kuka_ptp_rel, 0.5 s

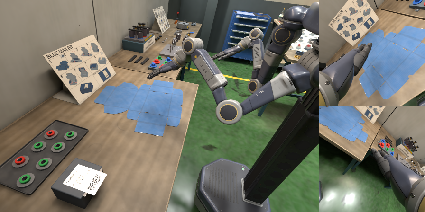R joints 34 5 24 135 32 -115 -38, 295 -350 1024, 0 0 -100, 100 0 0, 30, tips 57 104 74, 27 144 97, 5 153 102, -18 145 97, -40 124 85. L joints 10 50 -38 83 21 -90 23, 583 69 1038, -9 -2 -100, -98 17 8, 30, tips 55 -104 75, 27 -144 97, 4 -154 102, -18 -145 97, -40 -123 85. Torso joints 671. Base. Camera 424 839 1481, 20 -77 -61, -95 -30 8

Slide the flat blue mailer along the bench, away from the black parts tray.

R: PTP_REL {A1 0.01, A2 -0.19, A3 0.03, A4 -0.08, A5 0.05, A6 0.22, A7 -0.11}
R: GRIP(29.8)
R: SET_thumb({thumb_x -0.1, thumb_y -0.2, thumb_z 0.6})
L: PTP_REL {A1 18.93, A2 9.94, A3 -10.39, A4 -5.52, A5 16.87, A6 2.18, A7 -7.65}
L: GRIP(30.2)
